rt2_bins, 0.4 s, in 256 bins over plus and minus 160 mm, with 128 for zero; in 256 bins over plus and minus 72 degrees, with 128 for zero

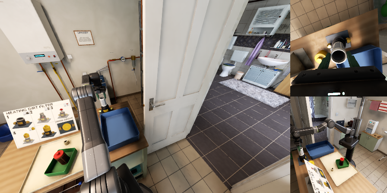R 778 -250 204, 0 -1 -100, -51 -86 1, 52. Base. Camera -100 -59 779, 61 -54 -58, -66 -75 0

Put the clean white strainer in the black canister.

0 128 128 94 128 128 128 155 128 128 128
